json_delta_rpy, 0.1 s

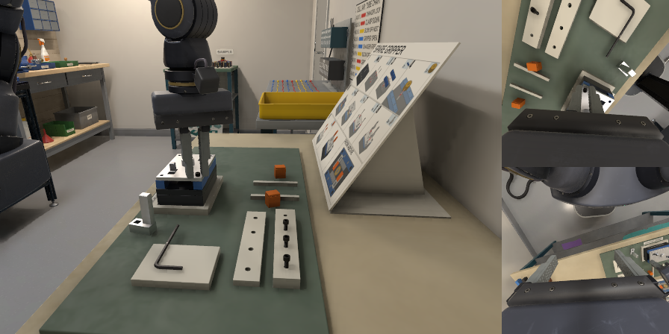R 273 -121 320, 0 0 -100, 0 100 0, 110. L 463 216 83, 0 0 -100, -80 -60 0, 12. Base. Camera 693 -208 266, -29 89 -36, 95 31 -1

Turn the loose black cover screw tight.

{"left": {"rotation": {"roll": 0.2, "pitch": -0.1, "yaw": 6.3}, "grip": 0.00}}
